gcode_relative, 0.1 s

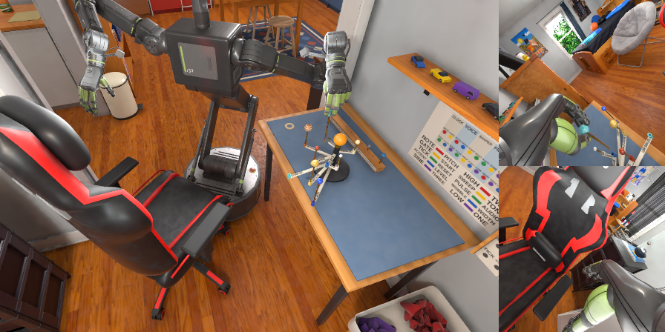R 379 -289 989, 0 0 -100, 100 0 0, 96, tips 15 -12 123, 21 106 124, 4 106 125, -13 107 122, -28 104 102. L 269 559 1053, 21 8 -98, -94 -28 -22, 13, tips 15 -31 124, 24 -56 125, 6 -62 125, -10 -42 56, -22 -41 51. Base. Camera 1065 530 1604, -64 -21 -74, -30 95 -1

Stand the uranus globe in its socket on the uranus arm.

T2 G91 G1 X12.0 Y-14.7 Z-14.3 A0.3 B0.3 C-3.4 S0.0
T2 M100 (middle) 0.1 1.0 -0.1
